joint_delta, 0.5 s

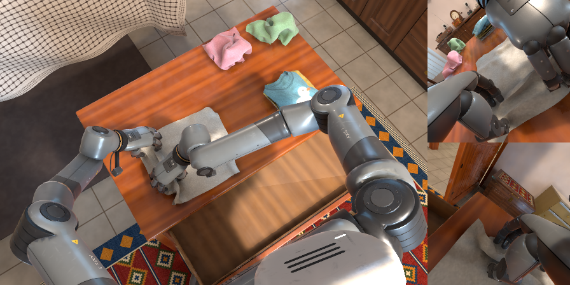R joints 55 37 -87 98 70 -33 -17, 452 56 776, 1 0 -100, 3 100 0, 36, tips 17 23 123, 26 75 124, 6 77 124, -15 75 121. L joints 78 34 -130 60 9 35 65, 584 77 776, 0 0 -100, -4 100 0, 32, tips 17 -26 122, 26 -73 124, 6 -76 124, -15 -75 121. Torso joints 693. Base. Camera 143 73 1834, 32 -17 -93, -50 -87 -1

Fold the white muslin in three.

R499499498496503500496479t501510499i499489499m500491499r501489500 L496498500494501502498483t500493500i499509500m500509500r501511500 B500500500
